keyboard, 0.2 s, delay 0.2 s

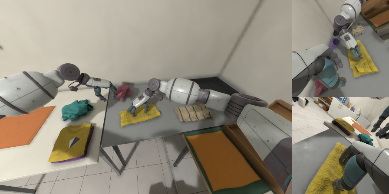R -47 585 469, -3 100 -1, -95 -3 -31, 70, tips 21 13 153, 30 103 155, 6 103 155. L -248 438 481, 8 100 5, -87 9 -49, 36, tips 21 -30 153, 30 -86 155, 6 -86 155. Base. Head -10 42. Camera 1414, 0 67 74, 100 0 0

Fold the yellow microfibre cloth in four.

R> a1 f2
